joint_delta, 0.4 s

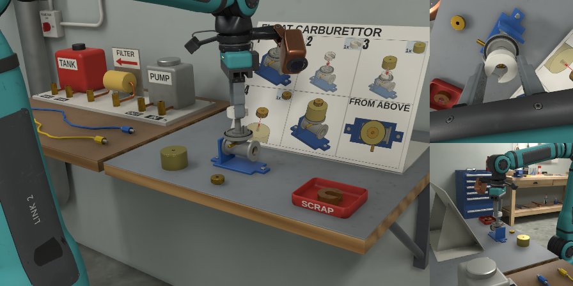R joints -11 -11 114 0 77 46, 524 92 929, 0 0 -100, 57 82 0, 43. Camera -188 -653 1231, 62 71 -34, 74 -67 -6

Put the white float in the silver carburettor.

R500502511500487500494
